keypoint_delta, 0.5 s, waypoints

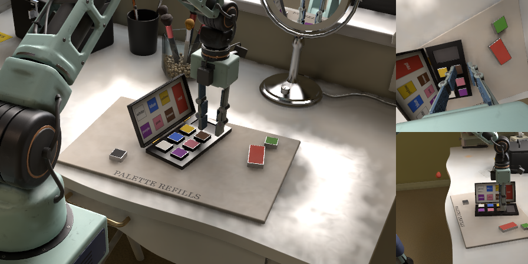R 66 746 1161, 1 100 0, 84 -1 -54, 34. Base. Camera 812, 3 55 83, 100 -5 0

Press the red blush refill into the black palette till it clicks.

R600498456480500487517501512
